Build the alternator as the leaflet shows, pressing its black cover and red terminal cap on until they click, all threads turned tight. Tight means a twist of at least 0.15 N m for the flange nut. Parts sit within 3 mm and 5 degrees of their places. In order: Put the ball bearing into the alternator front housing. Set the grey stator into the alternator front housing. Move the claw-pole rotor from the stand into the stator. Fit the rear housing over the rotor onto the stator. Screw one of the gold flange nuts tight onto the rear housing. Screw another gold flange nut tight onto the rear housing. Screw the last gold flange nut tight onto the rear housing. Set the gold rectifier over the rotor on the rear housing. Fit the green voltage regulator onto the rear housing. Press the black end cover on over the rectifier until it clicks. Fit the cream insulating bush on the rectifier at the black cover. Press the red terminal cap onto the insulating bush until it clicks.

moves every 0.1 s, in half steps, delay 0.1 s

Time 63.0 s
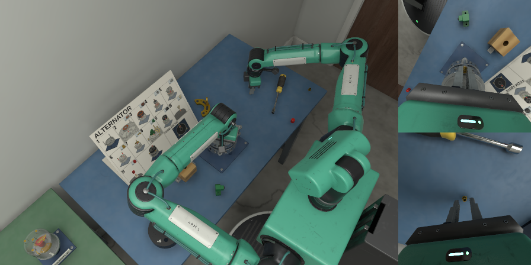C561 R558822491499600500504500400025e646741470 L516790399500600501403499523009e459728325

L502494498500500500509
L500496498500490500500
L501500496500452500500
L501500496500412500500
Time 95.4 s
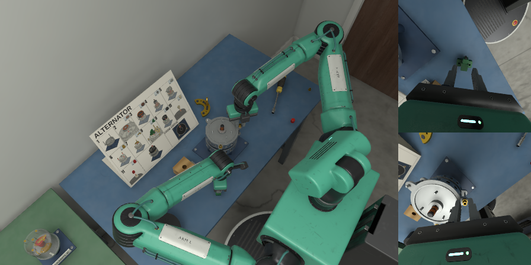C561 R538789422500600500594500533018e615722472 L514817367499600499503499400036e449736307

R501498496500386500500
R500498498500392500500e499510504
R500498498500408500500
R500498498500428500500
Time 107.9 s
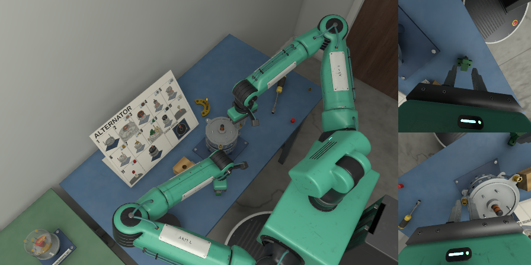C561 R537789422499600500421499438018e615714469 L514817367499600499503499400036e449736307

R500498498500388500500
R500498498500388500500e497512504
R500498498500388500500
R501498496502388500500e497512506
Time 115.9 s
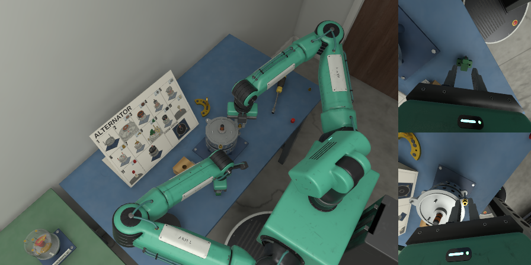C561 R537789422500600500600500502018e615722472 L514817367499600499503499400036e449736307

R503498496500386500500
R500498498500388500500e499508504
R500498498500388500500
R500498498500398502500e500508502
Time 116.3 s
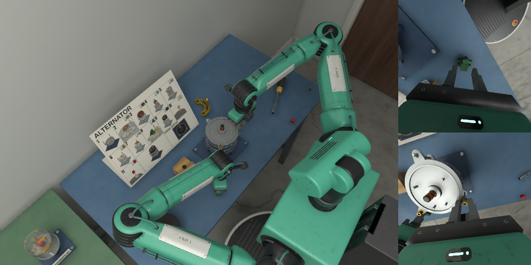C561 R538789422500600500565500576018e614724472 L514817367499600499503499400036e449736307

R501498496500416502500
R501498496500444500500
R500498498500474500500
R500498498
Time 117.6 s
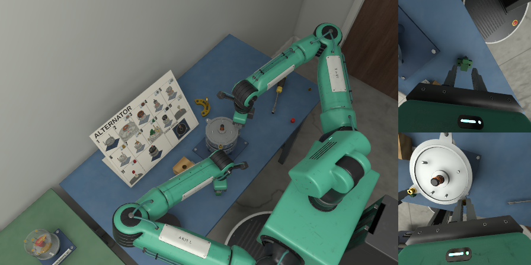C561 R538789422500600500539500592009e615725472 L514817367499600499503499400036e449736307

R501498496500614500500
R501498496500612500500
R501498496500612500500e496490497
R501498496500612500500
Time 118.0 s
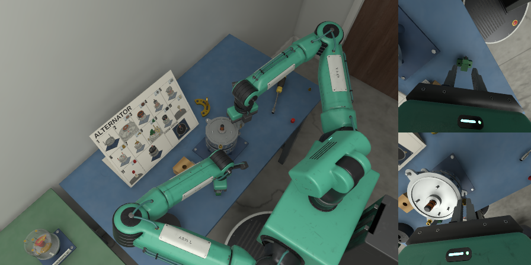C561 R538789422499600500594501534009e615723472 L514817367499600499503499400036e449736307

R501498496500612500500e497486496
R499498496500612500500
R499498496500612500500
R498498498500612500500e498490498
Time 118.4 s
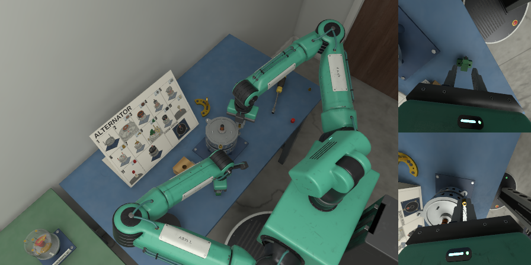C561 R538789422499600500588501453009e615720471 L514817367499600499503499400036e449736307

R498498498500612500500
R498498498500614500500e497484496
R498498498500614502500
R498498498500612502500
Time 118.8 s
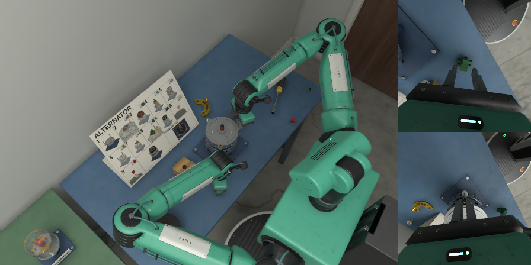C561 R538789422499600500525500403009e615718470 L514817367499600499503499400036e449736307

R498498498500612500500e495488495
R498498498500612500500
R498498500500614500500e499484496
R498498500502614500500
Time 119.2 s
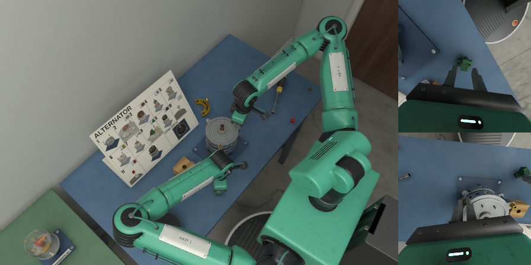C561 R538789422500600500446500416009e615715470 L514817367499600499503499400036e449736307

R498498500502602500500
R498498500502584502500e497488496
R498498500500556502500
R500498500500526500500
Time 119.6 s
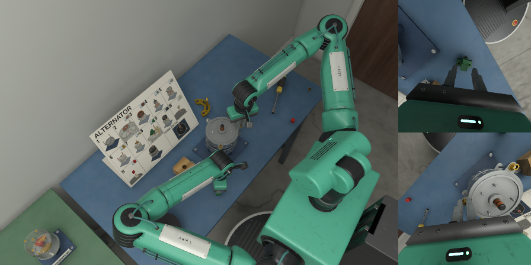C561 R538789422500600501403500474009e614712469 L514817367499600499503499400036e449736307

hold
R500498498502502500500
hold
hold
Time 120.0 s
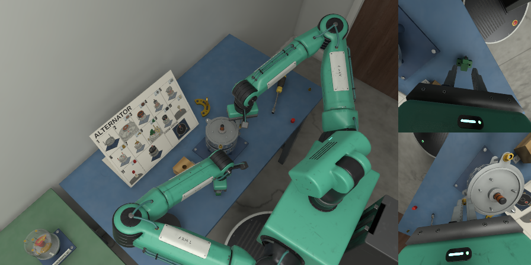C561 R538789422500600500401500485010e614712468 L514817367499600499503499400036e449736307

R500498498500502500516
hold
R500498498
hold
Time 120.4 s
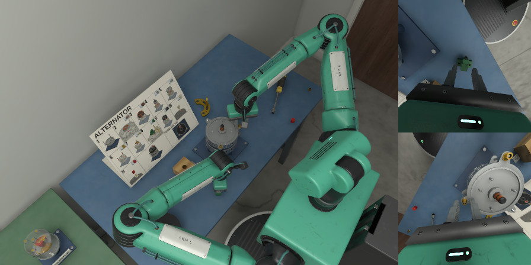C561 R538789422500600500401500486026e614712468 L514817367499600499503499400036e449736307

R501490496
R500478498
R506472503502496500500
R517474510500494500500
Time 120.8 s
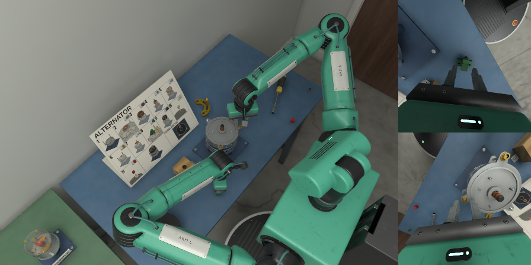C561 R538787422500600501401500486026e615711468 L514817367499600499503499400036e449736307

R533480523500488500500
R553488539500480500500
R570494552500470500500e599542501
R581500559500460500500e612554495
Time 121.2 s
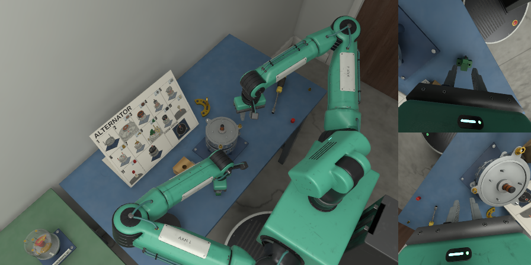C561 R546783429499600501403500474026e626715469 L514817367499600499503499400036e449736307

R585504562502454500500
R584508564502452500500
R584510564500452498500
R582510565500452498500
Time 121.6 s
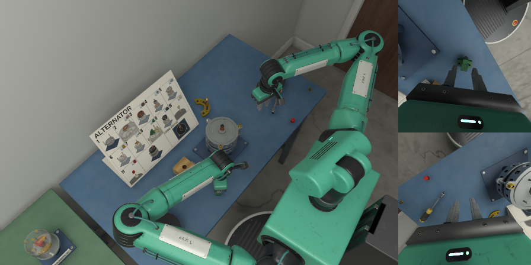C561 R564785442498600500417499444026e652730466 L514817367499600499503499400036e449736307

R582510565502452498500
R584512564502452498500
R584514564502452498500
R584514566502450498500
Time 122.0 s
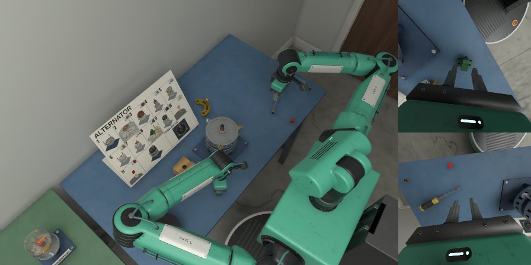C561 R582788457499600500442499419026e671749458 L514817367499600499503499400036e449736307

R584516566502450498500
R582518565500452500500e551538448
R582520563500452500500e547520450
R584522564502452498500e543504453
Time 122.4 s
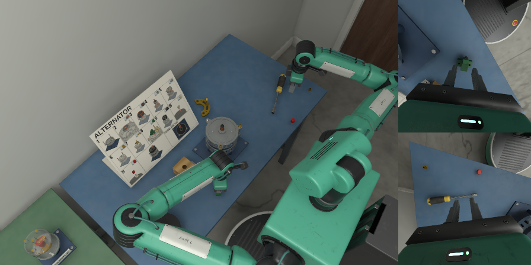C561 R599792471498600499475499403026e684762446 L514817367499600499503499400036e449736307

R582524565502452498500e540498457
R580530565502450498500
R579538561502452498500
R575548558502458500500
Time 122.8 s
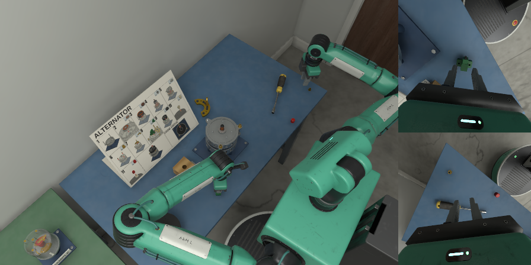C561 R617798484499600499511499401026e693763436 L514817367499600499503499400036e449736307

R562558549502466500500e515508478
R546568534502474498500e508506487
R528568520502482498500e505506491
R513560508502490500500
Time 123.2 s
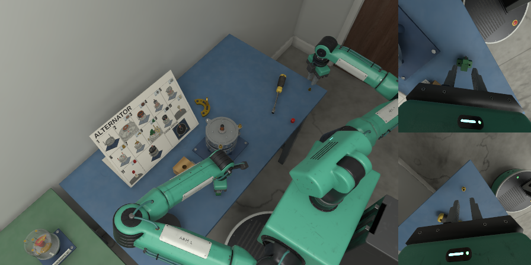C561 R629812494499600499533500406026e697764431 L514817367499600499503499400036e449736307

R504546501
R500532498
R500516498
R500504498
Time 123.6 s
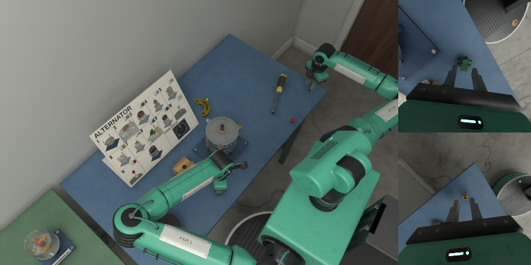C561 R630822494499600500536500407026e697764430 L514817367499600499503499400036e449736307

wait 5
R498496498
hold
hold
hold
R503510496
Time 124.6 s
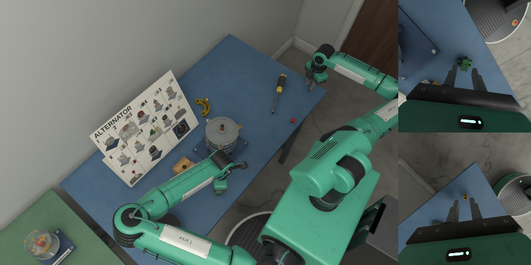C561 R629822494499600500536500407026e697764430 L514817367499600499503499400036e449736307

R504522497500500498500
R506524497e498504502
R506518497
R504510497500502500500
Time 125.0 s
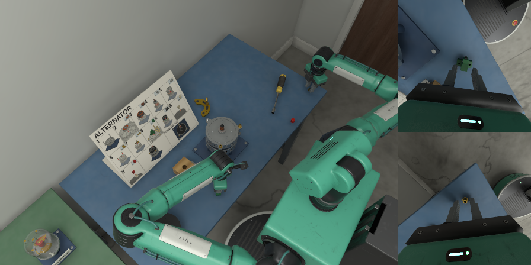C561 R630826494500600500536500407026e697764430 L514817367499600499503499400036e449736307

hold
hold
R500496498500500500474
hold
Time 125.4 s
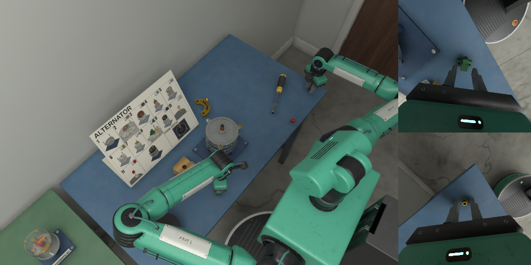C561 R631827494500600500535500406024e697764430 L514817367499600499503499400036e449736307

hold
hold
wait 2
R500480498
R500462498
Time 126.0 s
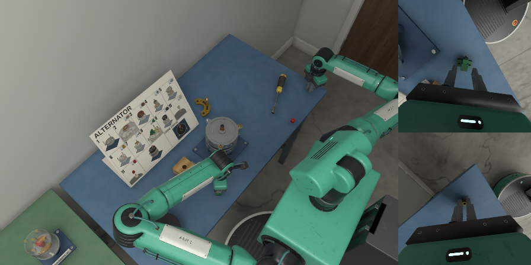C561 R631827494500600500535500406009e697764430 L514817367499600499503499400036e449736307

R499444496
R493434493500498500500e497502504
R474434484500490500500e492498513
R453440474500482500500e485494524
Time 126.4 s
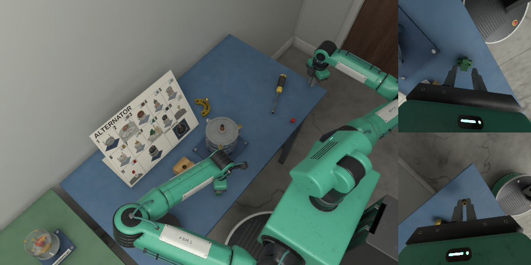C561 R629815494499600500536500407009e697764429 L514817367499600499503499400036e449736307

R428448462500470500500e477486535
R413454454500460500500e470482544
R406460449500448500500e463476552
R404464447500438500500e461472553
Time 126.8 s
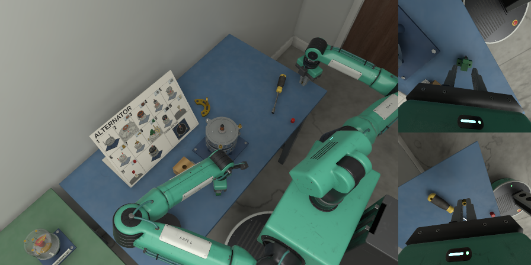C561 R614805486500600500558500419009e693762436 L514817367499600499503499400036e449736307

R404468447500434500500e454468556
R404472447500432502500e444464559
R402472447500432502500e438462560
R402474447500434500500
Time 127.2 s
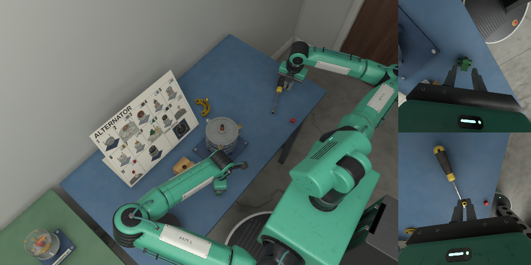C561 R593798475500600501590500456009e683755448 L514817367499600499503499400036e449736307

R402474447500434500500
R402476445498432500500
R402476445500432502500
R402476447500432502500
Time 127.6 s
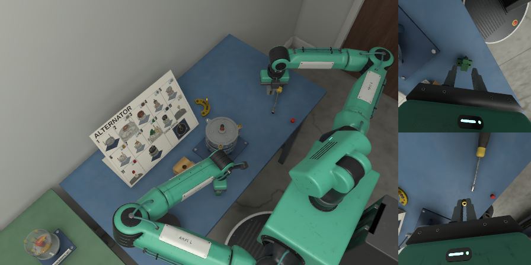C561 R572793464501600501600499505009e666745461 L514817367499600499503499400036e449736307

R402478447500434502500e396448541
R402478447500434500500e393444534
R402478447500434500500
R400480446500432502500
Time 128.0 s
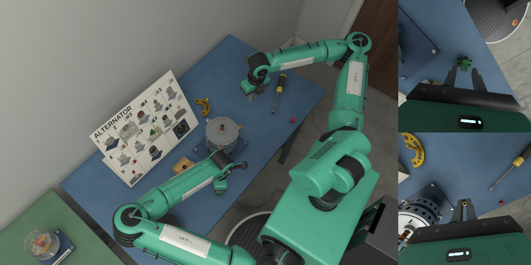C561 R550789453500600501585499553009e644734470 L514817367499600499503499400036e449736307

R402482447500432502500
R402482447500434502500
R402482447500434502500e383468497
R404484447500436500500
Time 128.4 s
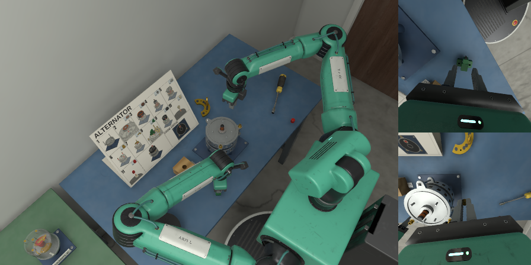C561 R529785442499600501549500587009e619727473 L514817367499600499503499400036e449736307

R410488452500442502500
R421494455500452502500
R438500466500464502500
R453506474500476500500
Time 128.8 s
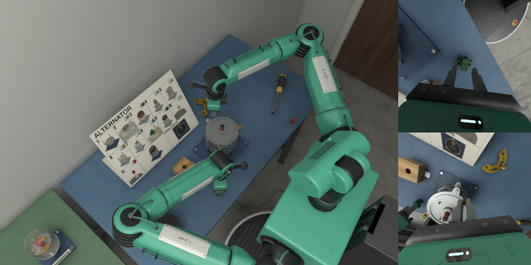C561 R510783432499600500511500599009e597723470 L514817367499600499503499400036e449736307

R474512484500488500500e465500491
R491514491
R501510496502498502500
hold
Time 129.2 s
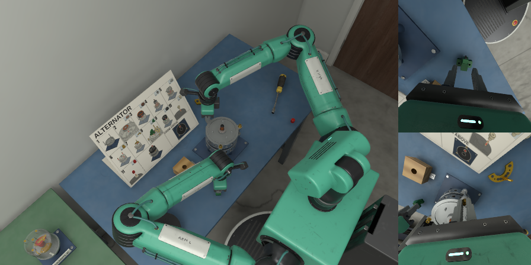C561 R505786430499600500503500600009e589723469 L514817367499600499503499400036e449736307

hold
hold
R500500498
R502504498500502498500
R502506498
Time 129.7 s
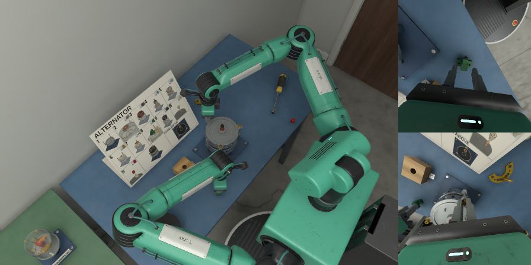C561 R505787430499600501502499600009e589724469 L514817367499600499503499400036e449736307

R500506498500500500500
R500506498
R502506498500508500500
R500504498500546500500
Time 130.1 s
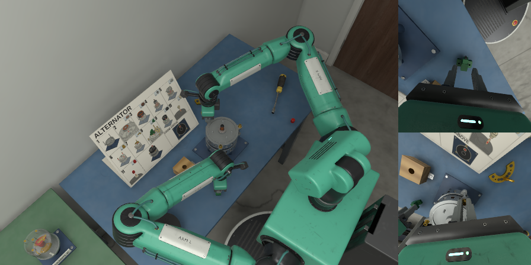C561 R505789430499600501503499600009e589725469 L514817367499600499503499400036e449736307

R500500498500586500500e496492497
R500500498500606500500
R500500498500610500500e497488496
R500500500500610502500
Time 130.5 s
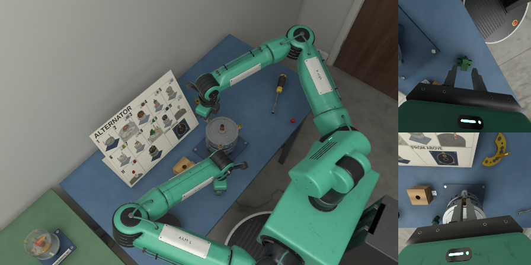C561 R505789430500600500561500580009e589724468 L514817367499600499503499400036e449736307

R500500500500610502500e499486496
R502500500500610500500
R502500500500610500500e499486496
R502500500500610500500
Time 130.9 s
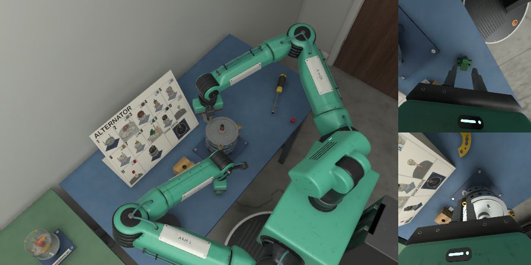C561 R505789430499600500599501511009e589721468 L514817367499600499503499400036e449736307

R502498500500610500500e495484493
R502498500500610502500
R502498500500610502500e497482494
R502498500500612500500
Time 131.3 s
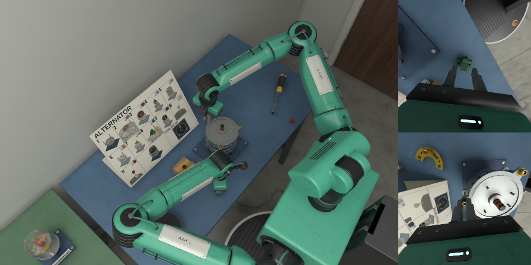C561 R505789430498600500576501435009e589717467 L514817367499600499503499400036e449736307

R504498501500612500500e495482491
R504498501500610500500
R504498501500610500500e495480491
R504498501500610500500
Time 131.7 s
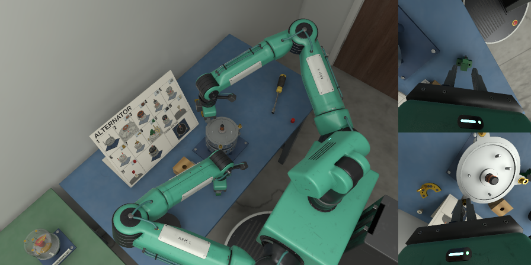C561 R505789430498600501505501400009e589713465 L514817367499600499503499400036e449736307

R504498499500610500500e493478489
R504498499500610500500
R504498499500610500500e495478489
R504496499500610500500
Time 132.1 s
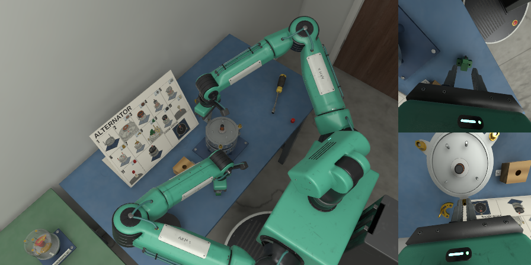C561 R505789430499600501431500428009e588709463 L514817367499600499503499400036e449736307

R504496499500610502500e496476487
R504496499500610502500
R504496499500610500500e496498497
R502496498500610500500
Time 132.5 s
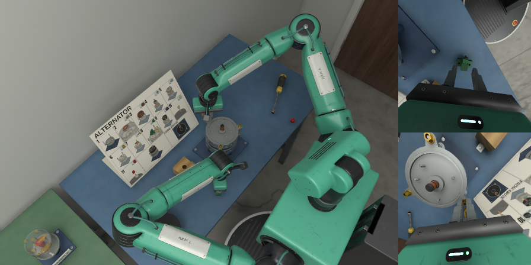C561 R505789430499600501400499501009e588704461 L514817367499600499503499400036e449736307

R502496498500608502500
R502496498500592502500
R502496498500570500500e493482489
R502496498500540500500
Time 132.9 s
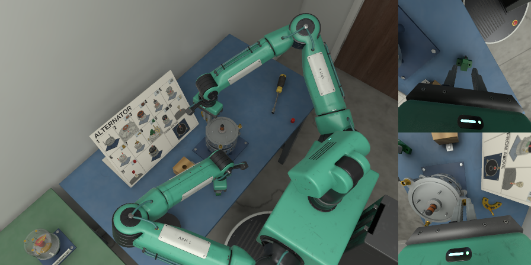C561 R505789430499600501425499567009e587702460 L514817367499600499503499400036e449736307

hold
hold
hold
R502496498500500500510
